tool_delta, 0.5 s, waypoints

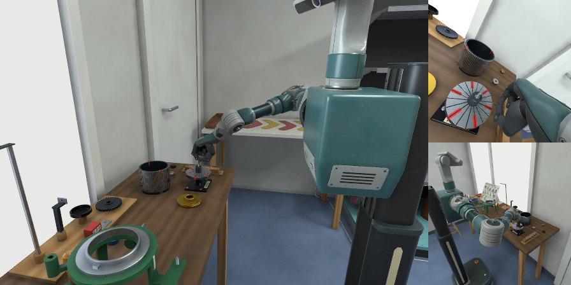R -52 389 987, -11 99 4, -94 -12 33, 0, tips 18 40 106, 19 53 108, 6 44 67, -10 41 59, -21 40 54. Base. Camera 469, 0 29 96, 100 0 0

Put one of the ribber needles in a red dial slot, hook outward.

R525493516500500500501t501502499i500498499m500500500r500500500l500500500 B499500500
